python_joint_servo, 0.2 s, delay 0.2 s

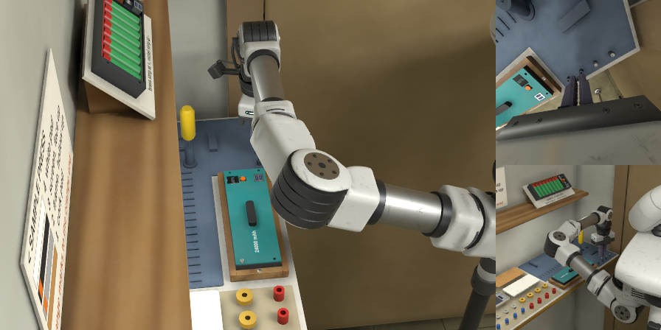R joints 5 110 88 98 70 89 -71, 523 -426 44, 0 0 -100, -54 -84 0, 6. Torso joints 478. Camera 899 635 1021, -23 -69 -68, -95 32 0
arm.servo_j([0.093, 1.920, 1.536, 1.704, 1.222, 1.553, -1.236])
arm.gripper.move(0.006)
torso.move(0.478)

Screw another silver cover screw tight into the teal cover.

arm.servo_j([0.004, 1.910, 1.478, 1.764, 1.222, 1.598, -1.938])
torso.move(0.477)
